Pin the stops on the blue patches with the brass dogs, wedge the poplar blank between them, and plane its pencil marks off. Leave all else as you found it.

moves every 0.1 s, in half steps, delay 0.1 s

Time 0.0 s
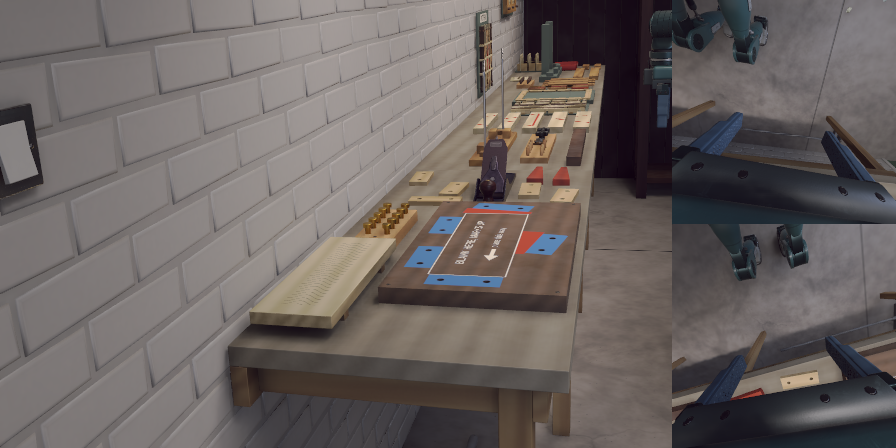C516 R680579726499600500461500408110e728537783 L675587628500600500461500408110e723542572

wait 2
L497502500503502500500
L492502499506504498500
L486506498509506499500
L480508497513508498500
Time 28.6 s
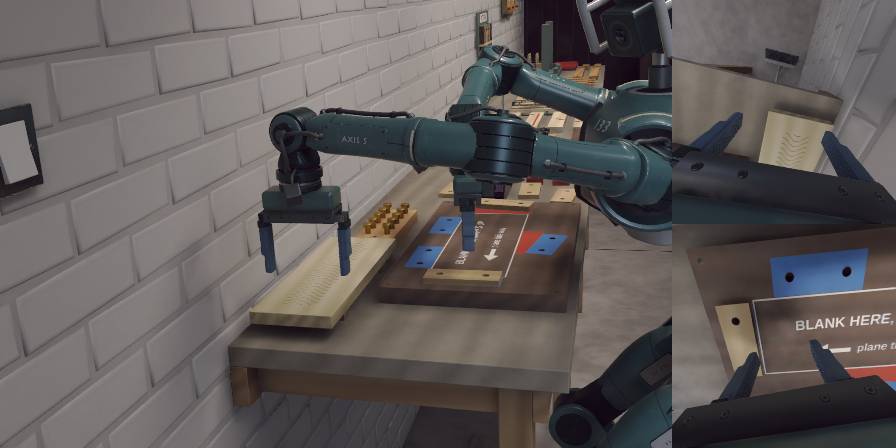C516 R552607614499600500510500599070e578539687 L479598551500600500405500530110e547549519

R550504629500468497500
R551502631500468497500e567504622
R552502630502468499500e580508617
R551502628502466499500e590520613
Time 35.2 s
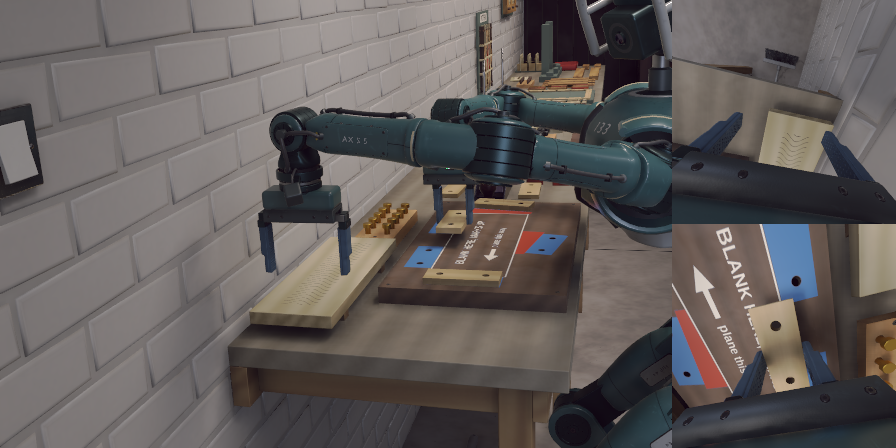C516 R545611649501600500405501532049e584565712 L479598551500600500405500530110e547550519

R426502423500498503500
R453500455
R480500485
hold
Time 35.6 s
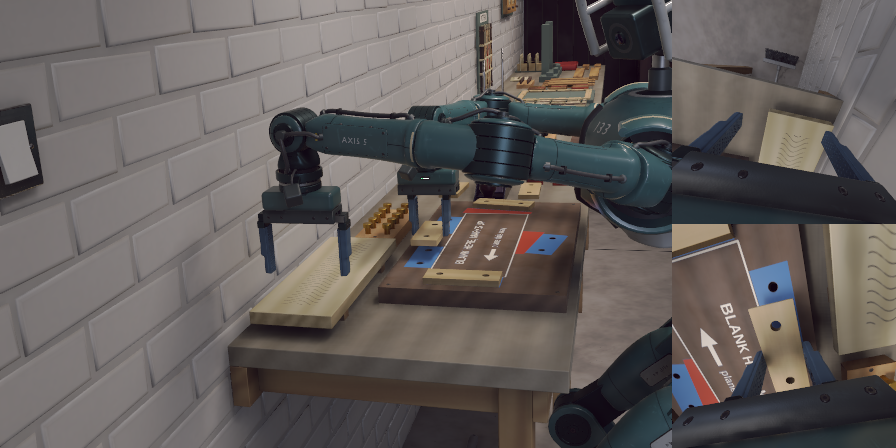C516 R535611638500600500405500531049e576565700 L479598551500600500405500530110e547550519

hold
hold
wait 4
R498500501
hold
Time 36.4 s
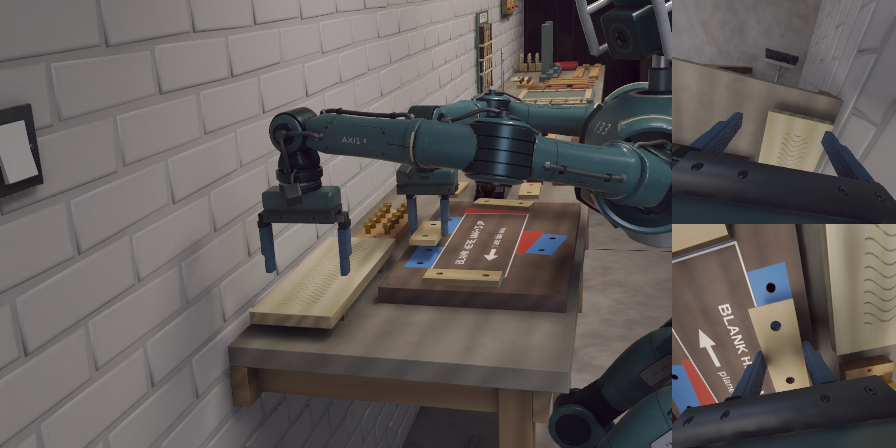C516 R535611638500600500405500531049e576565700 L479598551500600500405500530110e547550519

hold
hold
R493510476
R484520453500498500500
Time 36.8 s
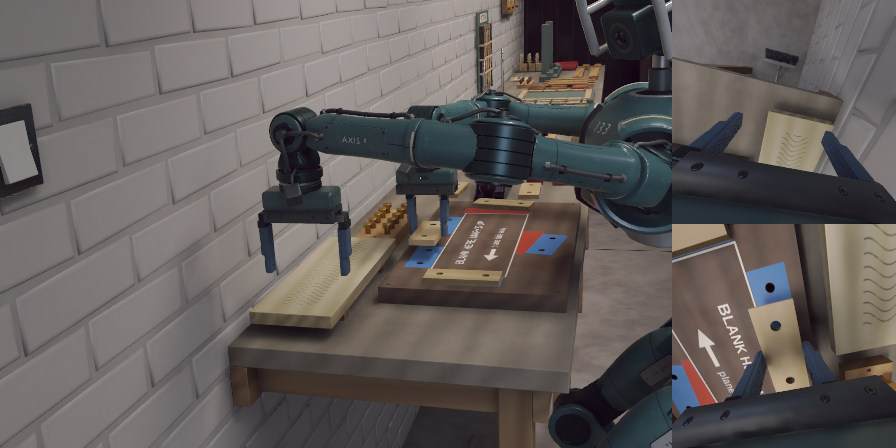C516 R534612635500600500405500531049e576565699 L479598551500600500405500530110e547550519

R483524448
R487524460
R492524479
R497522492
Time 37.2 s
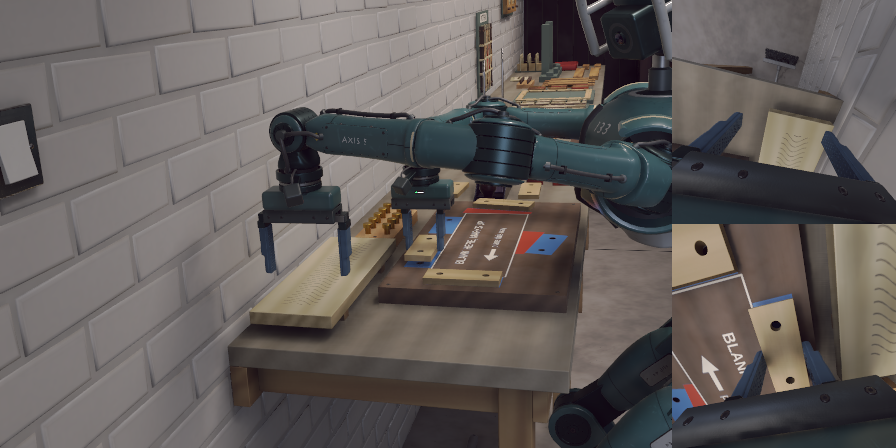C516 R531618628500600500405500530049e572567691 L479598551500600500405500530110e547550519

R500512500
hold
hold
R500502500500500500521
hold
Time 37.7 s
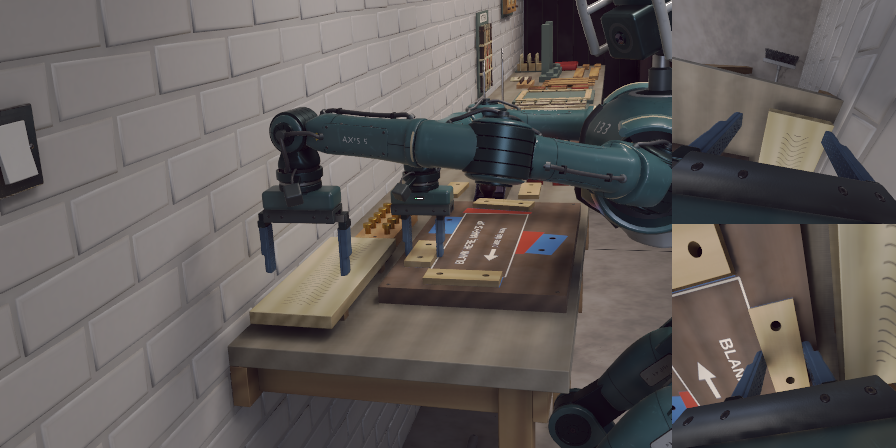C516 R531618628500600500405500530054e572568691 L479598551500600500405500530110e547550519

R500502500
hold
hold
hold
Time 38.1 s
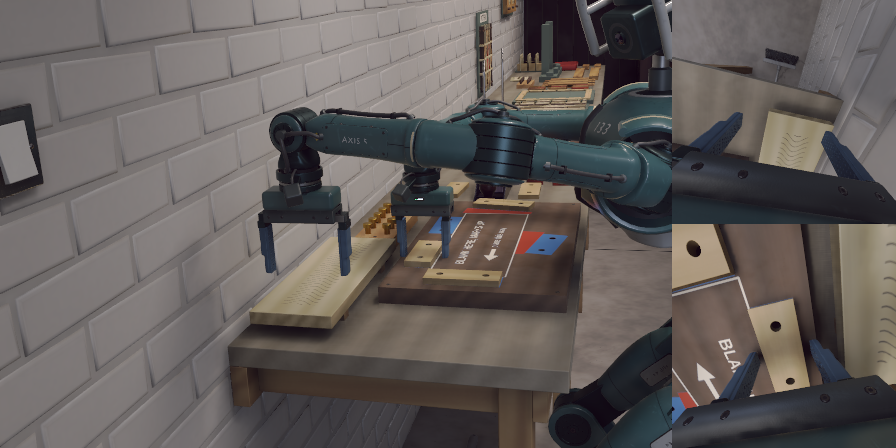C516 R531619628500600500405500530070e572568691 L479598551500600500405500530110e547550519

R500484500
R498454501
R506440525
R514452568
R523472606500502500500
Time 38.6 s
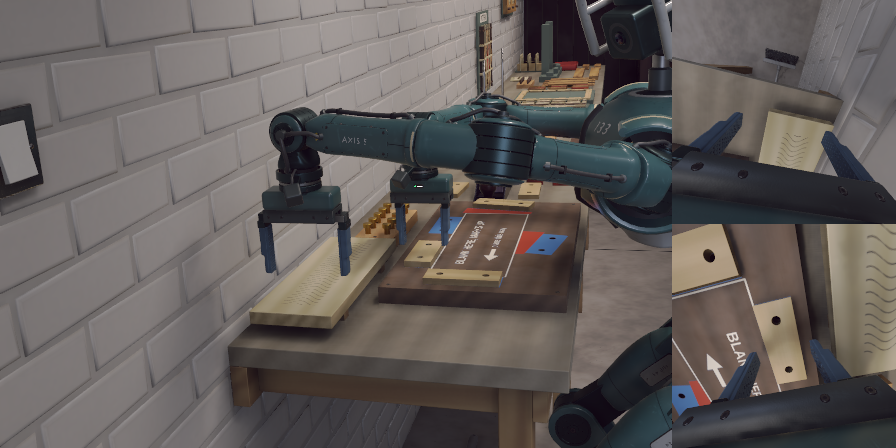C516 R532609635500600500405500530070e575564696 L479598551500600501405500530110e547550519

R527490621
R529500624
R529504627502502499500
R527502625
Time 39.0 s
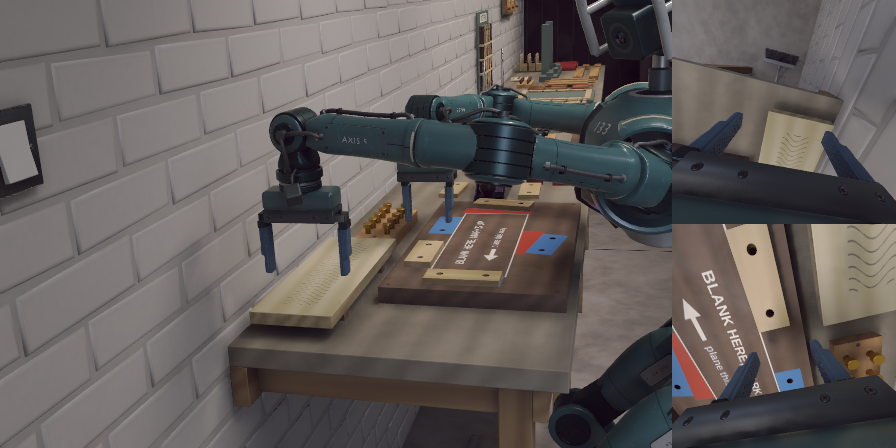C516 R538608657499600500405500531070e587565716 L479598551500600501405500530110e547550519

R527502625
R527502625499502498500
R529504627e583504562
R529504624502502499500e580498551
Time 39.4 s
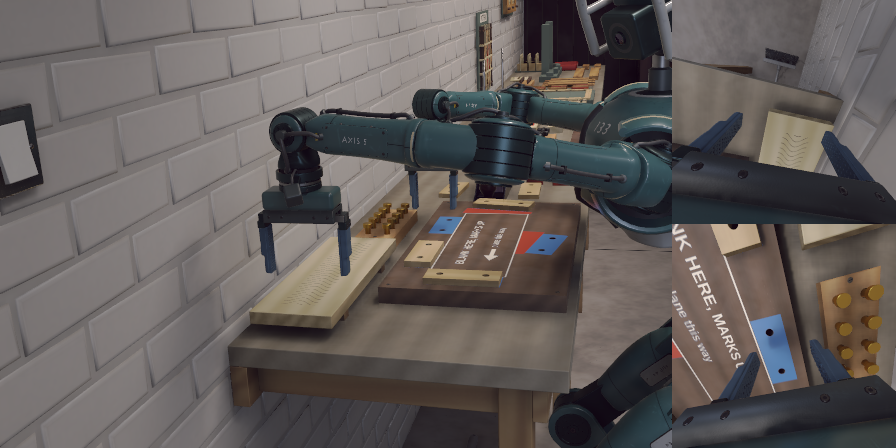C516 R543608684500600499405500532070e604566731 L479598551500600501405500530110e547550519

R529504624
R527502625502502499500
R527500628500502500500
R529502627500502500500
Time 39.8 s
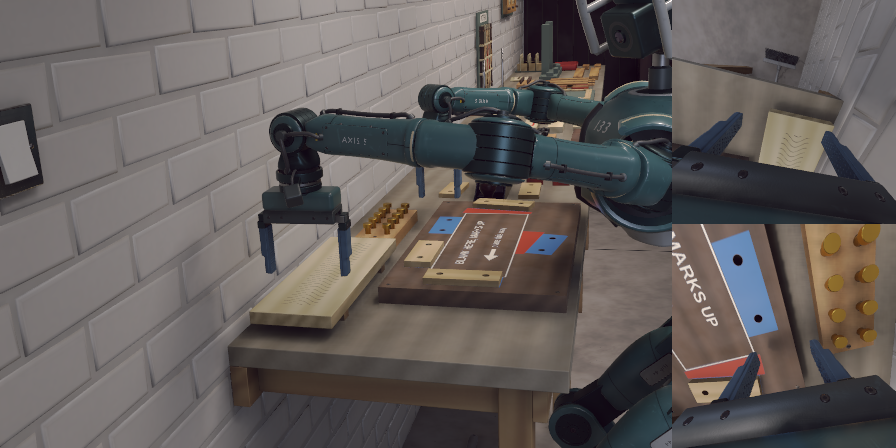C516 R550609710500600500406500533070e619567739 L479598551500600500405500530110e547550519

R529504627
R527502625502502499500
R527502625
R529502627501502502500
